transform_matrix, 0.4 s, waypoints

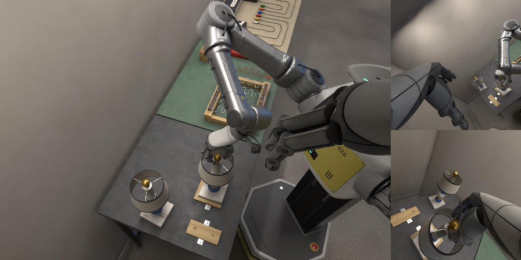R 452 -136 1089, -4 1 -100, 95 -30 -4, 34, tips 14 26 134, 26 76 136, 7 76 135, -11 43 72. L 484 204 1665, 0 0 -100, -70 71 0, 104, tips 9 10 133, 25 -112 135, 6 -113 135, -11 -113 131. Base. Camera 666 278 1915, -17 -55 -82, -95 32 -1
right matrix: 0.300 0.953 -0.036 0.452 0.954 -0.299 0.006 -0.136 -0.005 -0.036 -0.999 1.089; gripper: 0.034; thumb: 0.014 0.026 0.134; index: 0.026 0.076 0.136; middle: 0.007 0.076 0.135; ring: -0.011 0.043 0.072
left matrix: -0.715 -0.700 0.000 0.484 -0.700 0.715 0.004 0.204 -0.003 0.003 -1.000 1.665; gripper: 0.104; thumb: 0.009 0.010 0.133; index: 0.025 -0.112 0.135; middle: 0.006 -0.113 0.135; ring: -0.011 -0.113 0.131
base: 0.000 0.000 0.000

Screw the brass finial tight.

right matrix: -0.473 0.881 -0.026 0.452 0.881 0.473 -0.013 -0.138 0.001 -0.029 -1.000 1.090; thumb: 0.015 0.025 0.134; index: 0.026 0.075 0.135; ring: -0.011 0.043 0.071
left matrix: -0.715 -0.700 0.002 0.485 -0.699 0.715 0.008 0.203 -0.007 0.005 -1.000 1.665
